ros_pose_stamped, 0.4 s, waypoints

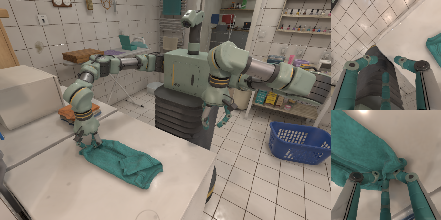R 617 -149 863, 0 0 -100, 14 -99 0, 3, tips 0 -12 142, 8 3 140, -7 3 140. L 373 257 1010, 0 0 -100, 98 -17 0, 44, tips 0 30 147, 26 -15 147, -26 -15 146. Base. Camera 905 396 1368, -73 -46 -51, -55 83 2
right_pose: {position: {x: 0.6174, y: -0.1493, z: 0.8632}, orientation: {x: 0.998, y: 0.068, z: -0.002, w: 0.001}}
right_gripper: {position: 0.0029}
right_thumb: {thumb_x: 0.0000, thumb_y: -0.0124, thumb_z: 0.1417}
right_index: {index_x: 0.0076, index_y: 0.0035, index_z: 0.1402}
right_middle: {middle_x: -0.0070, middle_y: 0.0028, middle_z: 0.1401}
left_pose: {position: {x: 0.3729, y: 0.2570, z: 1.0099}, orientation: {x: 0.766, y: 0.643, z: -0.001, w: 0.002}}
left_gripper: {position: 0.0440}
left_thumb: {thumb_x: 0.0000, thumb_y: 0.0303, thumb_z: 0.1468}
left_index: {index_x: 0.0258, index_y: -0.0148, index_z: 0.1466}
left_middle: {middle_x: -0.0260, middle_y: -0.0148, middle_z: 0.1464}
base: {forward: 0.0000, left: 0.0000, turn_left: 0.000}

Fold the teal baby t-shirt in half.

right_pose: {position: {x: 0.6170, y: -0.1445, z: 0.8599}, orientation: {x: 0.998, y: 0.070, z: -0.002, w: 0.001}}
right_gripper: {position: 0.0075}
right_thumb: {thumb_x: 0.0000, thumb_y: 0.0046, thumb_z: 0.1328}
right_index: {index_x: -0.0134, index_y: -0.0075, index_z: 0.1252}
right_middle: {middle_x: 0.0141, middle_y: -0.0082, middle_z: 0.1251}
left_pose: {position: {x: 0.3732, y: 0.2570, z: 1.0097}, orientation: {x: 0.766, y: 0.643, z: 0.000, w: 0.001}}
left_gripper: {position: 0.0442}
left_thumb: {thumb_x: 0.0000, thumb_y: 0.0304, thumb_z: 0.1467}
left_index: {index_x: 0.0260, index_y: -0.0148, index_z: 0.1465}
left_middle: {middle_x: -0.0256, middle_y: -0.0144, middle_z: 0.1463}
